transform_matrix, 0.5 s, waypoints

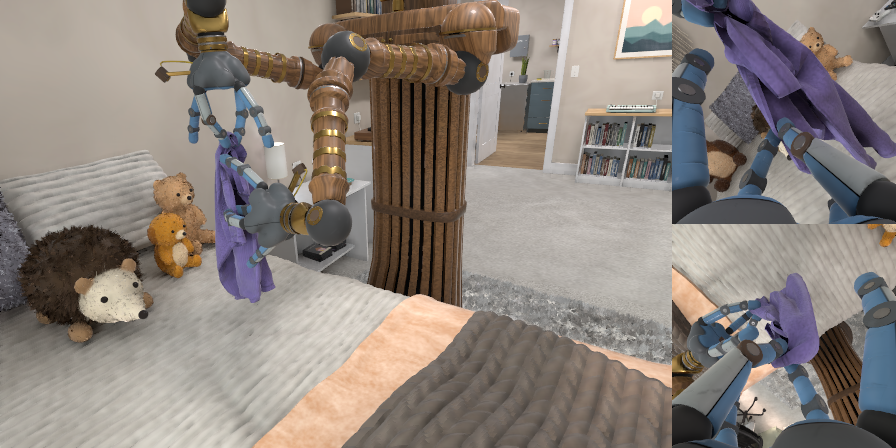R 729 -66 479, 0 0 -100, -100 -9 0, 0, tips 0 -7 179, 116 0 177, -6 12 180, -115 0 177. L 771 -21 330, -10 -99 -11, -99 10 0, 0, tips 0 0 179, 116 0 177, -2 -16 183, -129 0 171. Base. Camera 1304 660 618, -74 -56 -37, -59 81 -7
right matrix: 0.086 -0.996 0.000 0.729 -0.996 -0.086 -0.003 -0.066 0.003 0.000 -1.000 0.479; gripper: 0.000; thumb: 0.000 -0.007 0.179; index: 0.116 0.000 0.177; middle: -0.006 0.012 0.180; ring: -0.115 0.000 0.177
left matrix: -0.009 -0.995 -0.102 0.771 -0.111 0.102 -0.989 -0.021 0.994 0.003 -0.111 0.330; gripper: 0.000; thumb: 0.000 0.000 0.179; index: 0.116 0.000 0.177; middle: -0.002 -0.016 0.183; ring: -0.129 0.000 0.171
base: 0.000 0.000 0.000

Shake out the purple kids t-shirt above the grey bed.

right matrix: 0.086 -0.996 0.001 0.729 -0.996 -0.086 -0.003 -0.067 0.003 0.000 -1.000 0.479; thumb: 0.000 0.025 0.155; middle: 0.000 -0.033 0.142
left matrix: -0.014 -1.000 -0.013 0.771 -0.235 0.016 -0.972 0.011 0.972 -0.010 -0.236 0.344; thumb: 0.000 -0.033 0.156; middle: 0.000 0.037 0.139; ring: -0.130 0.000 0.171
